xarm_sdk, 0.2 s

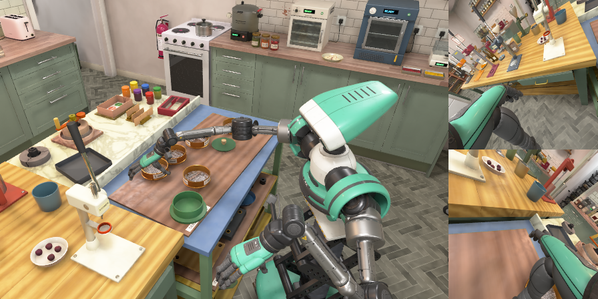R 726 -292 90, -1 1 -100, 100 6 0, 96, tips 15 -36 106, 21 130 107, 4 131 108, -13 131 105, -31 124 84. L 459 380 295, 0 0 -100, -100 0 0, 96, tips 15 12 123, 21 -106 124, 4 -106 125, -13 -107 122, -28 -104 102. Base. Camera 607 881 1051, -15 -80 -57, -99 17 2
right.set_servo_cartesian([726.2, -292.3, 89.7, -179.7, -0.6, 93.3])
right.set_gripper_position(850)
right.move_thumb(14.7, -36.0, 106.3)
right.move_index(21.0, 129.9, 106.8)
right.move_middle(3.8, 130.6, 108.0)
right.move_ring(-12.7, 130.9, 104.6)
right.move_little(-30.7, 124.2, 84.5)
left.set_servo_cartesian([459.3, 380.0, 295.0, 180.0, 0.0, -90.0])
left.set_gripper_position(850)
left.move_thumb(15.1, 12.0, 123.1)
left.move_index(21.1, -105.7, 124.2)
left.move_middle(4.0, -106.2, 125.3)
left.move_ring(-12.6, -106.9, 121.5)
left.move_little(-28.1, -104.4, 102.2)
base.move(0.0, 0.0, 0.0)

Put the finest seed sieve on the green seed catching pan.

right.set_servo_cartesian([723.6, -321.5, 95.5, -179.7, -0.6, 88.5])
right.move_thumb(15.5, -36.1, 106.4)
right.move_index(21.1, 129.5, 107.4)
right.move_middle(3.9, 130.7, 107.9)
right.move_ring(-12.6, 131.0, 104.5)
right.move_little(-31.0, 125.1, 83.2)
left.set_servo_cartesian([459.5, 380.3, 294.8, 180.0, 0.0, -90.0])
base.move(0.1, 0.1, 0.0)
